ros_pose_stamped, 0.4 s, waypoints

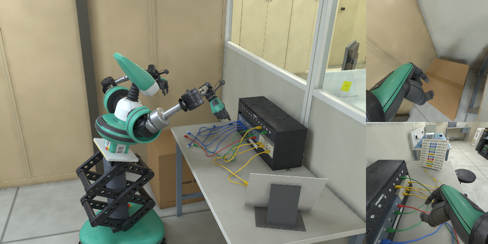R 601 -265 980, 56 -24 -80, -45 -89 -5, 14, tips 15 27 124, 15 67 125, 6 44 75, -10 40 66, -22 39 59. L 490 345 962, 14 -17 -98, -76 -65 0, 14, tips 15 -27 124, 15 -68 126, 6 -43 74, -10 -40 66, -21 -39 59. Base. Camera -521 -1749 1776, 44 80 -41, 88 -48 0
right_pose: {position: {x: 0.6012, y: -0.2654, z: 0.9804}, orientation: {x: 0.920, y: -0.225, z: 0.316, w: 0.053}}
right_gripper: {position: 0.0136}
right_thumb: {thumb_x: 0.0149, thumb_y: 0.0267, thumb_z: 0.1243}
right_index: {index_x: 0.0148, index_y: 0.0670, index_z: 0.1250}
right_middle: {middle_x: 0.0063, middle_y: 0.0436, middle_z: 0.0748}
right_ring: {ring_x: -0.0103, ring_y: 0.0401, ring_z: 0.0657}
right_little: {little_x: -0.0217, little_y: 0.0389, little_z: 0.0594}
left_pose: {position: {x: 0.4901, y: 0.3449, z: 0.9623}, orientation: {x: 0.902, y: -0.418, z: 0.100, w: 0.048}}
left_gripper: {position: 0.0138}
left_thumb: {thumb_x: 0.0151, thumb_y: -0.0266, thumb_z: 0.1240}
left_index: {index_x: 0.0151, index_y: -0.0676, index_z: 0.1256}
left_middle: {middle_x: 0.0065, middle_y: -0.0431, middle_z: 0.0743}
left_ring: {ring_x: -0.0101, ring_y: -0.0399, ring_z: 0.0658}
left_little: {little_x: -0.0215, little_y: -0.0385, little_z: 0.0594}
base: {forward: 0.0000, left: 0.0000, turn_left: 0.000}

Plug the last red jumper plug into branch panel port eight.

right_pose: {position: {x: 0.5716, y: -0.2172, z: 0.9496}, orientation: {x: 0.949, y: -0.003, z: 0.314, w: -0.015}}
right_gripper: {position: 0.0138}
right_thumb: {thumb_x: 0.0147, thumb_y: 0.0268, thumb_z: 0.1243}
right_index: {index_x: 0.0145, index_y: 0.0673, index_z: 0.1250}
right_middle: {middle_x: 0.0065, middle_y: 0.0436, middle_z: 0.0746}
right_ring: {ring_x: -0.0103, ring_y: 0.0401, ring_z: 0.0656}
right_little: {little_x: -0.0215, little_y: 0.0389, little_z: 0.0595}
left_pose: {position: {x: 0.4902, y: 0.3450, z: 0.9622}, orientation: {x: 0.902, y: -0.418, z: 0.100, w: 0.048}}
left_gripper: {position: 0.0139}
left_thumb: {thumb_x: 0.0152, thumb_y: -0.0264, thumb_z: 0.1241}
left_index: {index_x: 0.0150, index_y: -0.0679, index_z: 0.1255}
left_middle: {middle_x: 0.0064, middle_y: -0.0432, middle_z: 0.0745}
left_ring: {ring_x: -0.0101, ring_y: -0.0399, ring_z: 0.0655}
left_little: {little_x: -0.0212, little_y: -0.0385, little_z: 0.0594}
